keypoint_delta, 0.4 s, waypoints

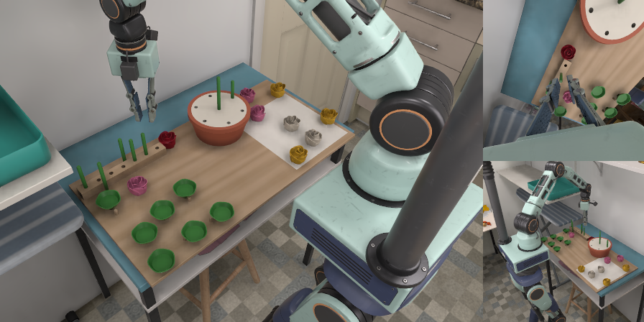R -215 639 779, 1 100 1, 100 -1 -7, 20. Base. Camera 1586, 2 72 70, 100 -3 0

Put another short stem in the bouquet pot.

R487519488499500503498501497
